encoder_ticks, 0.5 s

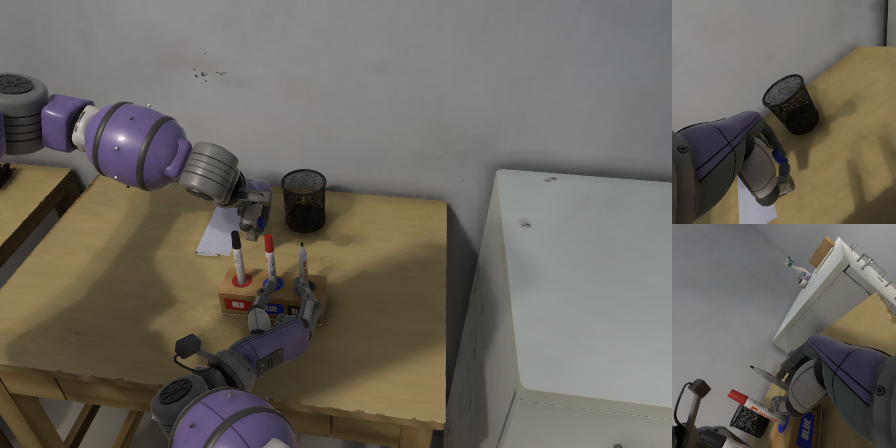R joints 104 21 -118 109 145 80 27, 538 81 837, 55 84 0, 84 -55 -5, 25, tips 15 27 124, 23 67 125, 6 67 125, -10 40 65. L joints 115 51 -98 99 44 -79 100, 597 276 781, 2 -2 -100, -75 -67 0, 2, tips 18 -34 107, 18 -56 108, 7 -45 63, -10 -44 55. Torso joints 315. Base. Camera 280 -438 1428, 43 64 -63, 83 -56 0
3226,2287,704,3283,3702,2957,2356,25,15,27,124,23,67,125,6,67,125,-10,40,65,3361,2625,936,3176,2552,1146,3187,2,18,-34,107,18,-56,108,7,-45,63,-10,-44,55,315,0,0,2048

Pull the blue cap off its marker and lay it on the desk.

3147,2203,748,3302,3689,3044,2259,25,15,27,125,23,67,125,5,67,126,-10,40,65,3319,2614,923,3147,2514,1187,3210,0,18,-40,104,20,-50,105,7,-45,63,-10,-44,55,315,0,0,2048
